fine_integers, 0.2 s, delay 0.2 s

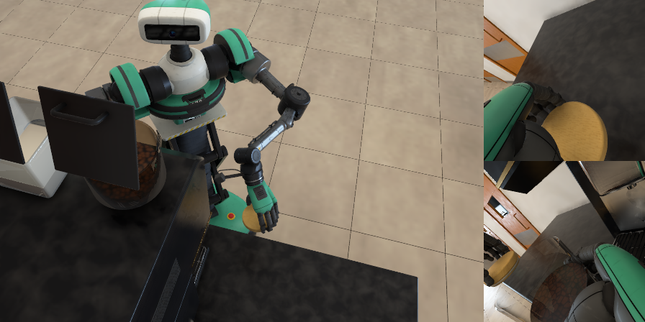R 401 -173 149, 43 87 -26, 90 -44 1, 94, tips 13 -9 124, 20 101 125, 3 100 126, -13 100 121, -28 95 107. L 558 -17 192, 1 0 -100, -100 4 -1, 92, tips 16 10 123, 21 -97 126, 3 -97 126, -13 -94 122, -28 -90 108. Camera 1039 -364 1314, -50 30 -81, 50 87 1
40130,-17313,14928,-17715,-11076,-13587,9425,1266,-864,12366,2021,10099,12482,329,10022,12559,-1290,10004,12108,-2816,9516,10664,55831,-1695,19241,-21660,22625,-101,9241,1574,1028,12318,2108,-9717,12574,338,-9709,12601,-1285,-9352,12168,-2790,-9040,10836

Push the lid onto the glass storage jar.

40742,-14084,15366,-17325,-11492,-13321,7977,1792,3130,12559,2079,7858,12762,414,8903,12614,-1190,9104,12308,-2814,9710,10573,49826,-5472,25199,-21655,22657,-26,7742,1437,-3617,12319,2027,-7841,12759,465,-7022,12227,-1185,-8952,12168,-2790,-9043,10835
